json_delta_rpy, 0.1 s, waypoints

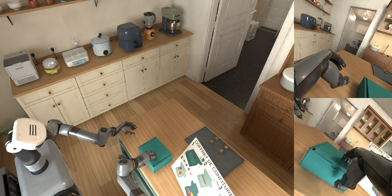R 540 -67 79, 42 -2 -91, 90 -6 42, 69, tips 16 6 124, 28 91 125, 6 92 124, -17 90 121. L 580 157 138, 62 -58 -53, -73 -67 -12, 30, tips 17 -23 123, 26 -70 124, 6 -70 124, -15 -70 121. Base. Camera 212 -571 1162, 43 61 -66, 79 -61 -5

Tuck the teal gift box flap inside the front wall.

{"right": {"position": {"x": 0.2, "y": 0.1, "z": -8.1}, "rotation": {"roll": 0.1, "pitch": 0.2, "yaw": 0.0}, "grip": 0.71, "thumb": {"thumb_x": 0.0, "thumb_y": -0.3, "thumb_z": -0.1}, "index": {"index_x": 0.0, "index_y": -3.1, "index_z": 0.0}, "middle": {"middle_x": 0.0, "middle_y": -0.2, "middle_z": 0.3}, "ring": {"ring_x": 0.4, "ring_y": -1.3, "ring_z": 0.7}}, "left": {"position": {"x": 0.7, "y": -0.1, "z": -0.5}, "thumb": {"thumb_x": 0.1, "thumb_y": 0.6, "thumb_z": -0.1}, "index": {"index_x": -0.1, "index_y": 0.2, "index_z": 0.0}, "middle": {"middle_x": 0.0, "middle_y": -0.7, "middle_z": -0.1}, "ring": {"ring_x": -0.2, "ring_y": -0.1, "ring_z": 0.2}}}
